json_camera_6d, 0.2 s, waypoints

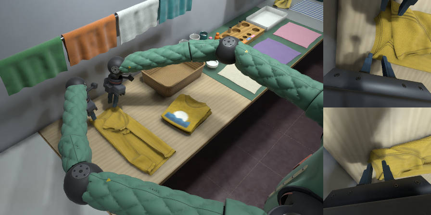R -246 -23 1381, -20 81 55, 71 51 -48, 28. L -336 40 1326, 11 60 79, 71 51 -48, 27. Base. Camera 1027, 2 -70 -71
{"right": {"position": [-0.246, -0.023, 1.381], "rotation": [0.670, -0.299, 0.679, 0.714, 0.509, -0.481], "gripper": 0.028}, "left": {"position": [-0.336, 0.040, 1.326], "rotation": [0.692, -0.615, 0.378, 0.714, 0.506, -0.484], "gripper": 0.027}, "base": [0.000, 0.000, 0.000]}

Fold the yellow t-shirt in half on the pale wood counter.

{"right": {"position": [-0.245, -0.015, 1.386], "rotation": [0.670, -0.299, 0.679, 0.714, 0.508, -0.481], "gripper": 0.028}, "left": {"position": [-0.335, 0.045, 1.332], "rotation": [0.693, -0.612, 0.381, 0.714, 0.508, -0.481], "gripper": 0.027}, "base": [0.000, 0.000, 0.000]}
